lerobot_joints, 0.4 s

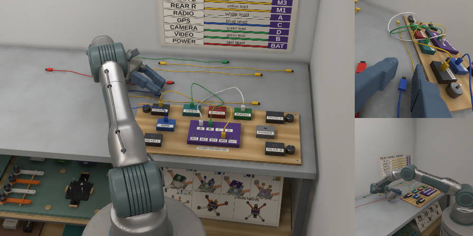R joints 0 66 57 -46 110 -46, 597 -169 814, -64 -68 -36, -75 66 9, 29. Torso joints 26. Base. Camera -881 94 1964, 74 -17 -65, -24 -97 -3
{"j1.pos": 0.1, "j2.pos": 66.4, "j3.pos": 56.8, "j4.pos": -46.2, "j5.pos": 109.7, "j6.pos": -45.8, "grip.pos": 32, "t1.pos": 26.5, "forward.pos": 0.0, "left.pos": 0.0, "turn_left.pos": 0.0}

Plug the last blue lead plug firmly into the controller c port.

{"j1.pos": -0.4, "j2.pos": 67.1, "j3.pos": 57.4, "j4.pos": -47.2, "j5.pos": 107.6, "j6.pos": -46.5, "grip.pos": 22, "t1.pos": 26.5, "forward.pos": 0.1, "left.pos": 0.0, "turn_left.pos": 0.0}
